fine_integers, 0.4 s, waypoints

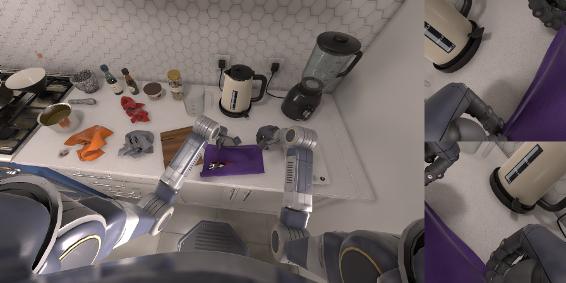R 495 -174 487, -1 0 -100, 93 38 -1, 0, tips 16 46 122, 21 59 125, 4 58 124, -13 55 121, -28 57 109. L 485 12 469, -12 4 -99, -93 34 13, 0, tips 15 -39 125, 24 -50 126, 8 -51 127, -10 -42 57, -22 -41 52. Base. Head 6 57. Camera 103 6 1095, 54 5 -84, 10 -100 0
49466,-17412,48712,-17479,-26064,85,0,1599,4567,12166,2111,5903,12507,426,5758,12395,-1251,5502,12129,-2786,5699,10939,48536,1173,46883,17599,-25035,-1613,0,1501,-3908,12539,2407,-5010,12562,811,-5055,12656,-966,-4163,5706,-2184,-4093,5169,0,0,0,981,9994

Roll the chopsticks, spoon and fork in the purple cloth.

49557,-17614,48740,-17530,-26062,119,11,1647,5413,11827,2066,5094,12251,433,5646,12363,-1252,5495,12130,-2779,5695,10941,48536,1460,46782,17592,-25014,-1675,864,1490,-3684,12447,2417,-6127,12609,616,-5764,12485,-965,-4042,6330,-2081,-3929,5827,-5,2,-2,984,9994
